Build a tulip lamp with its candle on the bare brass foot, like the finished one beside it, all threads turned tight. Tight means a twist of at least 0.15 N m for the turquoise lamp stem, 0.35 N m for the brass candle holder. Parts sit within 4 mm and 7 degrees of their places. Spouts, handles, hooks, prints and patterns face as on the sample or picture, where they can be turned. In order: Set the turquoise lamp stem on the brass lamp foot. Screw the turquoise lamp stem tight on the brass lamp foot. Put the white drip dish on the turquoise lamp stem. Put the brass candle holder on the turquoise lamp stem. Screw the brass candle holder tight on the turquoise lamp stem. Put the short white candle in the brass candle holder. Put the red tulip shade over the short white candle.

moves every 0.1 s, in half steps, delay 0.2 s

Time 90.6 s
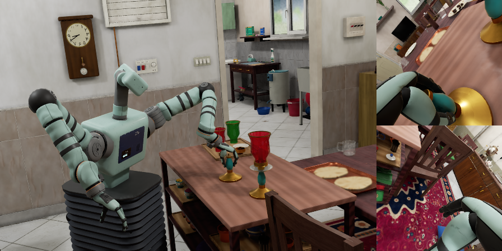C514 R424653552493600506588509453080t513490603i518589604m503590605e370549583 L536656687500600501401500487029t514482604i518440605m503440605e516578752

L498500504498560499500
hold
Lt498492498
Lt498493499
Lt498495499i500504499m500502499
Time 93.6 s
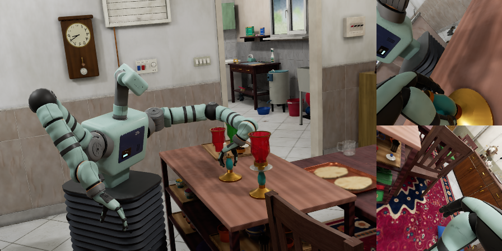C514 R424652552493600506588509453080t513490603i518589604m503590605e370549583 L536656688499600500600501495039t513486605i518435606m503435605e523604745

hold
hold
L497502503500504500500t500497500i500504500m500503500
L497502503500512500500t500495500i500506500m500505500
L497502501498538499500t500495500m500505500
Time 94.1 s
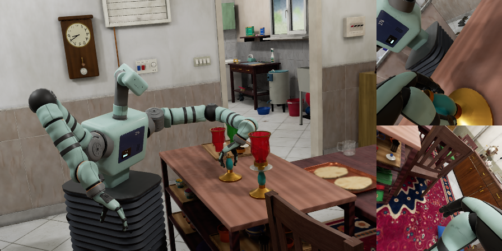C514 R424653552493600506588509453080t513490603i518589604m503590605e370549583 L536656687499600500600501504039t513486605i518435606m503435605e522605746

L500502500499568497500t500495499i500503499m500501499
L498502499501590498500t501483496i499510497m500504498
L496500498500602500500t501478493i499513496m500505498
L496500500500606500500t501474492i499515496m500507498
L495500502501606498500t501474491i499516495
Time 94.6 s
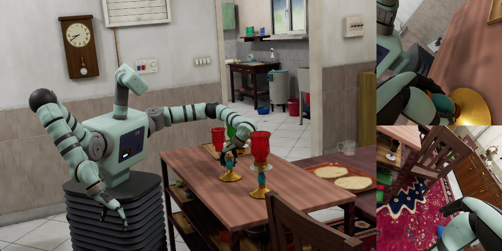C514 R424652553493600506588509453080t513490603i518589604m503590605e370549583 L536656688500600499594500467030t514483605i518440605m503439605e524599738

L495500502503608499500t500476492i499515495
L495500502502608501500t500479494i500512497m501504499
L497500503500608500500t499483495i500509497m501503499
L497500503500608500500t498487497i500507499m501501500e491466516
L496500505500608500500t498491498i500504499m500501500
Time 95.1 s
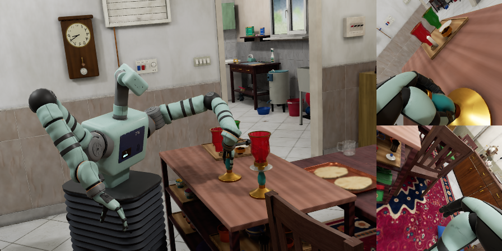C514 R424653552493600506588509453080t513490603i518589604m503590605e370549583 L536656687500600500523500403026t515480604i517442605m503441604e522586729

L498500506500608500500t497494499i500503500m499500500
L498500504500606500500t497495499i500502500m500500499
L498500504500606500500
L498502504500608500500t499492498i499504499m501501500
L498502506500602500500t499490497i499505498m500501500
